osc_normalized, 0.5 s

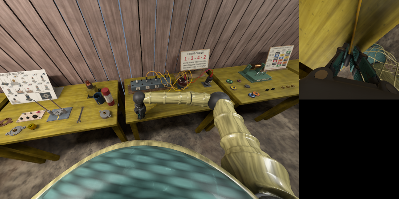R 546 149 812, 0 0 -100, -67 -74 0, 16. Base. Camera 126 12 1547, 63 10 -77, 16 -99 0

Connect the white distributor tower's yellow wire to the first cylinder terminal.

[0.068, 0.030, 0.310, -0.071, -0.266, 0.118, 1.00, 0.000, 0.000, 0.000]
